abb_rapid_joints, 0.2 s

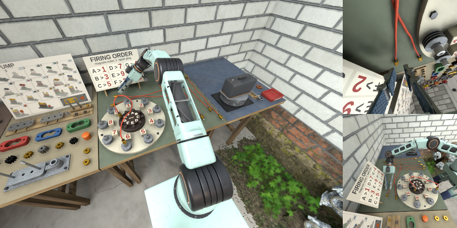R joints 8 65 10 46 40 71 81, 735 160 69, 9 73 -68, -99 14 2, 24. Torso joints 308. Base. Camera -8 105 591, 60 -25 -76, -38 -92 0
MoveAbsJ [7.5,65.5,10.2,45.9,40.4,70.6,80.6], vmax, fine, tool0;
g_MoveTo 23.9;
Set_torso [308.3];
Set_base [0.0,0.0,0.0];

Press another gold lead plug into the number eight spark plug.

MoveAbsJ [7.8,68.7,12.1,45.1,42.8,67.5,78.4], vmax, fine, tool0;
Set_base [0.0,-0.1,0.0];
